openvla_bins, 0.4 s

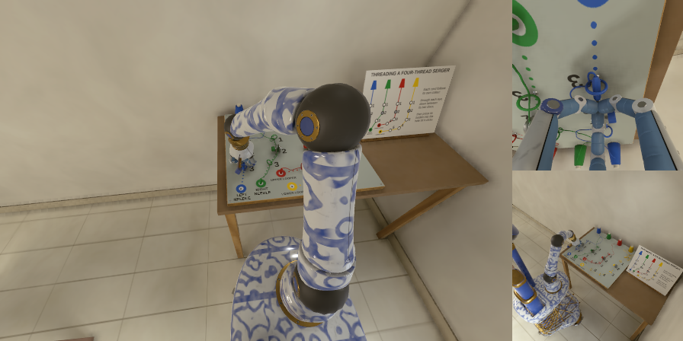R -50 -46 775, 3 32 95, -82 -54 20, 0, tips 0 -7 133, 7 4 133, -6 4 133. Base. Head -6 51. Camera 1386, 0 -62 -78

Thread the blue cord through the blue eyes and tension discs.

128 134 128 119 127 129 0 128 128 128 128 128 128 128 128 128 128 128 128 128 128
